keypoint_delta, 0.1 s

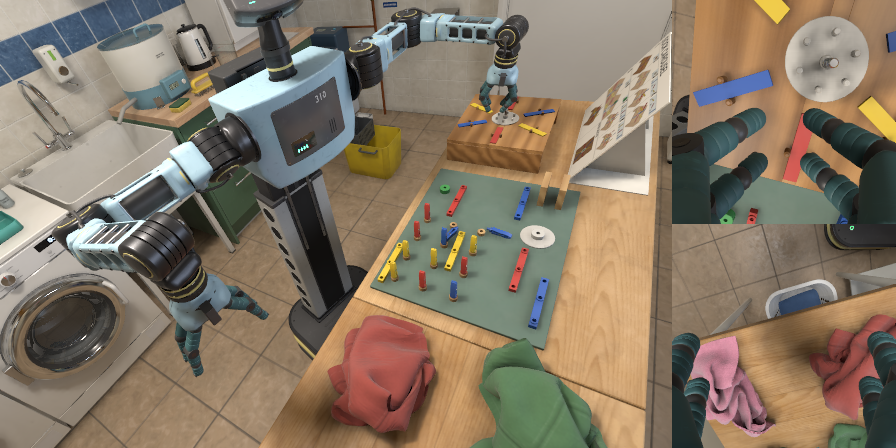R -292 518 323, 0 100 0, 73 0 69, 112, tips 19 -66 131, 19 66 131, -19 66 131, -19 -66 131. L 388 612 1090, -5 99 12, 95 9 -31, 25, tips 19 21 131, 19 -20 131, -19 -20 131, -19 20 131. Base. Camera 776, -13 68 72, 98 19 0

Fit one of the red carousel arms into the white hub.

R500500500500500500500500500 L474509464491502471509500516t500501500i500500500m500500500r500500500 B500500500
